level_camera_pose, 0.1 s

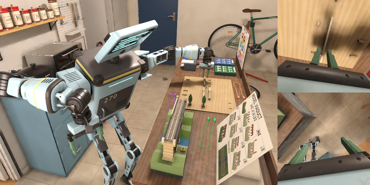R -233 573 625, 0 100 0, -74 0 -67, 110. L 525 725 1557, 1 100 0, -95 1 30, 22. Base. Camera 788, -2 48 88, 100 5 0
R442643406500600500426500433110 L631681639501600500405501530022 B500500500

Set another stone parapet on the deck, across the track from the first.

L631684640500600500405500530022
